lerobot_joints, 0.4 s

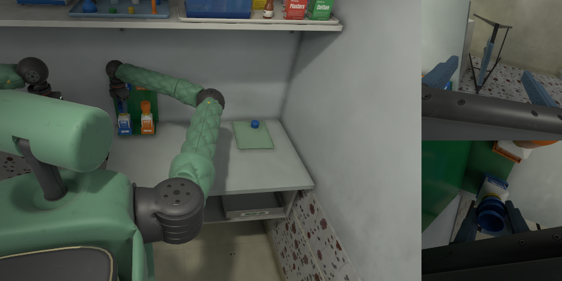R joints 89 24 -88 79 89 -91 -68, 910 -41 165, 0 0 -100, -85 -53 1, 46. L joints 103 52 -85 128 -74 97 -102, 579 171 322, 0 0 -100, 0 100 0, 110. Torso joints 647. Camera -353 -207 957, 75 -18 -63, -19 -98 6
{"right_j1.pos": 89.1, "right_j2.pos": 24.0, "right_j3.pos": -87.8, "right_j4.pos": 78.7, "right_j5.pos": 88.5, "right_j6.pos": -91.4, "right_j7.pos": -67.5, "right_grip.pos": 42, "left_j1.pos": 103.2, "left_j2.pos": 51.6, "left_j3.pos": -84.5, "left_j4.pos": 127.8, "left_j5.pos": -74.2, "left_j6.pos": 97.3, "left_j7.pos": -102.5, "left_grip.pos": 100, "t1.pos": 646.6}

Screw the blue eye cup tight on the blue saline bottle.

{"right_j1.pos": 88.3, "right_j2.pos": 24.0, "right_j3.pos": -87.3, "right_j4.pos": 78.5, "right_j5.pos": 87.9, "right_j6.pos": -91.4, "right_j7.pos": -28.2, "right_grip.pos": 39, "left_j1.pos": 102.8, "left_j2.pos": 51.7, "left_j3.pos": -84.8, "left_j4.pos": 128.0, "left_j5.pos": -74.8, "left_j6.pos": 97.0, "left_j7.pos": -102.4, "left_grip.pos": 100, "t1.pos": 652.5}
